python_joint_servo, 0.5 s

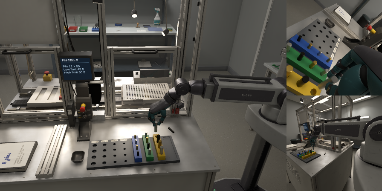R joints 20 93 19 2 -56 -5, 629 -189 1023, 1 -1 -100, 96 -28 1, 8, tips 15 36 121, 23 59 122, 6 59 123, -8 29 65, -17 31 57. Torso joints 697. Base. Camera 1042 682 1718, -32 -81 -49, -94 35 2
arm.servo_j([0.350, 1.622, 0.019, 0.041, -0.970, -0.081])
arm.gripper.move(0.008)
arm.move_thumb(0.015, 0.036, 0.121)
arm.move_index(0.023, 0.059, 0.122)
arm.move_middle(0.006, 0.059, 0.123)
arm.move_ring(-0.008, 0.029, 0.065)
arm.move_little(-0.017, 0.031, 0.057)
torso.move(0.697)
base.move(0.000, 0.000, 0.000)

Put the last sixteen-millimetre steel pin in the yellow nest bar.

arm.servo_j([0.358, 1.612, 0.012, 0.063, -0.967, -0.109])
arm.gripper.move(0.000)
arm.move_thumb(0.015, 0.045, 0.118)
arm.move_index(0.023, 0.055, 0.121)
arm.move_middle(0.006, 0.053, 0.121)
arm.move_ring(-0.008, 0.029, 0.063)
arm.move_little(-0.016, 0.031, 0.058)
